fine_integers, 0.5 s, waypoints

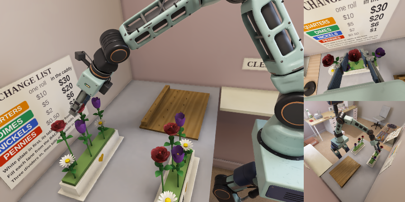R 700 118 269, 66 4 -75, 7 -100 1, 45. Base. Camera 252 527 615, 32 -78 -54, -94 -33 -8
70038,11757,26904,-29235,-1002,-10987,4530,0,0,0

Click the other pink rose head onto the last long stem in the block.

70045,11739,26818,-29060,-931,-11170,5651,-55,-23,-1
